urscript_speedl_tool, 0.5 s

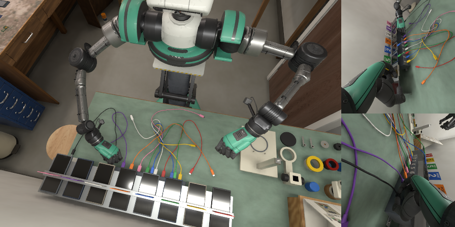R -291 874 136, -11 79 -60, 98 0 -18, 2, tips 18 34 106, 19 57 108, 7 45 63, -10 43 56, -22 42 51. L 225 678 146, 8 93 -36, 97 0 23, 14, tips 17 -26 106, 17 -68 108, 6 -44 75, -10 -40 66, -21 -39 60. Base. Camera 909, 0 91 42, 100 0 0

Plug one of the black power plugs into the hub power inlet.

speedl(in_tool([0.026, 0.000, -0.017, 0.00, 0.07, 0.03]), a=5) # right
rq_move(242) # right
set_thumb([0.000, -0.002, 0.000]) # right
set_index([0.000, 0.007, 0.001]) # right
set_middle([0.000, -0.002, 0.008]) # right
set_ring([0.000, -0.001, 0.005]) # right
set_little([-0.001, -0.003, 0.004]) # right
speedl(in_tool([0.000, 0.000, 0.000, 0.00, 0.00, 0.00]), a=5) # left
rq_move(215) # left
set_thumb([0.000, 0.000, 0.000]) # left
set_index([0.000, 0.000, 0.000]) # left
set_middle([0.000, 0.000, 0.000]) # left
set_ring([0.000, 0.000, 0.000]) # left
set_little([0.000, 0.000, 0.000]) # left
set_base([0.000, 0.000, 0.000])
